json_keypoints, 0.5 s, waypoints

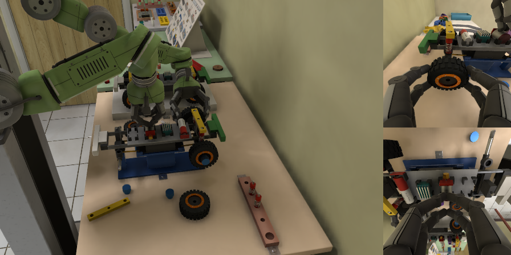R 286 -51 169, 1 30 -95, -100 1 0, 0, tips 19 -6 147, 18 5 145, -18 5 147, -18 -7 146. L 428 45 94, 1 -91 -42, -100 -1 0, 67, tips 19 43 147, 18 -40 146, -18 -39 146, -18 43 146. Base. Camera 281 -809 670, 14 80 -58, 99 -17 0
{"right": {"points": [285.3, -87.0, 283.7, 296.0, -50.8, 169.3, 276.0, -50.7, 169.2], "thumb": [18.7, -6.3, 146.8], "index": [18.4, 4.9, 145.0], "middle": [-18.4, 4.9, 146.5], "ring": [-18.4, -6.7, 146.4]}, "left": {"points": [426.0, 154.0, 145.2, 384.0, 44.9, 94.1, 471.1, 45.9, 94.5], "thumb": [18.6, 43.3, 146.6], "index": [18.4, -39.8, 146.4], "middle": [-18.4, -39.4, 146.2], "ring": [-18.4, 42.6, 146.5]}, "base": [0.0, 0.0, 0.000]}

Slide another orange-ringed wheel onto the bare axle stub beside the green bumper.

{"right": {"points": [286.2, -88.1, 273.5, 296.0, -50.9, 159.4, 276.0, -50.9, 159.4], "thumb": [18.8, 1.4, 143.6], "index": [18.4, -4.9, 142.1], "middle": [-18.4, -4.9, 142.3], "ring": [-18.4, 3.3, 142.2]}, "left": {"points": [429.0, 128.9, 146.3, 393.4, 20.6, 94.1, 465.4, 20.8, 94.4], "thumb": [18.6, 28.3, 144.6], "index": [18.4, -14.8, 141.4], "middle": [-18.4, -14.4, 141.2], "ring": [-18.4, 15.6, 141.5]}, "base": [-0.3, -0.5, 0.000]}
